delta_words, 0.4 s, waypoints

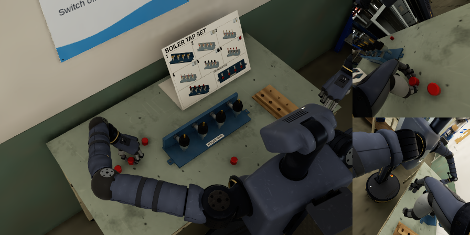R 553 1047 798, 0 100 0, -70 0 -71, 53, tips 15 13 124, 24 81 125, 6 81 125, -10 40 66, -22 39 60. L -178 1317 738, 0 100 0, -99 0 13, 23, tips 15 -26 125, 24 -65 126, 6 -64 126, -10 -40 66, -22 -39 60. Base. Camera 2139, 0 81 58, 100 0 0

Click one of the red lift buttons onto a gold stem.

R right 0 open 1t500500500i501500500m500500500r500500500l500500500 L right 0 close 18t503470489i498515495m499513494r500500497l501500497 B500500500
